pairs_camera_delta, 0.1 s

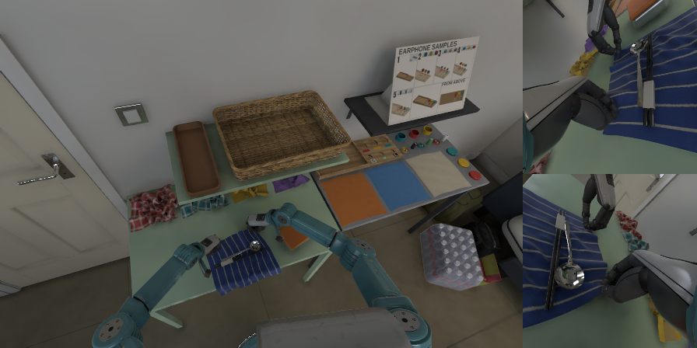R -28 246 1140, -10 57 81, -96 -28 8, 0, tips 16 45 122, 22 55 125, 5 53 123. L -200 322 1086, -5 56 83, -49 71 -51, 0, tips 16 -47 120, 21 -55 123, 4 -57 123. Base. Camera 1095, 6 -58 -81

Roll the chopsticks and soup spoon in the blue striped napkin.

R: position x=+0 y=+0 z=+0 thumb thumb_x=+2 thumb_y=+19 thumb_z=-9 index index_x=-2 index_y=-15 index_z=-6 middle middle_x=+0 middle_y=-5 middle_z=-2 | L: position x=+0 y=+1 z=+1 rotation rx=-0.1 ry=+0.0 rz=+0.0 grip=+7 thumb thumb_x=+0 thumb_y=+9 thumb_z=+4 index index_x=-1 index_y=-4 index_z=+1 middle middle_x=+0 middle_y=-3 middle_z=+2
